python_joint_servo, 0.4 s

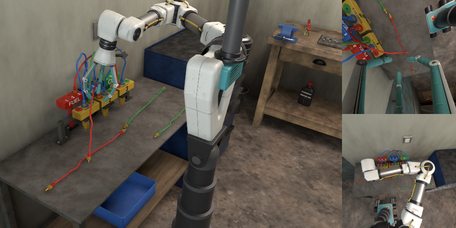R joints 95 34 -89 131 85 -86 -29, 464 0 282, 17 11 -98, -59 81 -1, 48, tips 0 -30 200, 26 16 199, -26 15 199. Torso joints 436. Base. Camera -290 876 929, 38 -76 -53, -87 -49 8
arm.servo_j([1.652, 0.598, -1.548, 2.284, 1.479, -1.494, -0.510])
arm.gripper.move(0.048)
arm.move_thumb(0.000, -0.030, 0.200)
arm.move_index(0.026, 0.016, 0.199)
arm.move_middle(-0.026, 0.015, 0.199)
torso.move(0.436)
base.move(0.000, 0.000, 0.000)

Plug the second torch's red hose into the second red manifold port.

arm.servo_j([1.442, 0.522, -1.563, 2.177, 1.380, -1.300, 0.129])
torso.move(0.438)
